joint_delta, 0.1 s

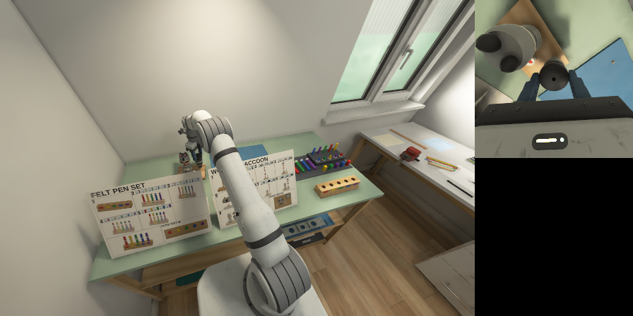R joints -11 56 61 0 63 -39, 744 133 124, -1 1 -100, 76 -65 -1, 51. Torso joints 538. Base. Camera 2 124 755, 70 -23 -68, -31 -95 0

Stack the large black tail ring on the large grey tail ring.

R500509504500487500491 B500500500
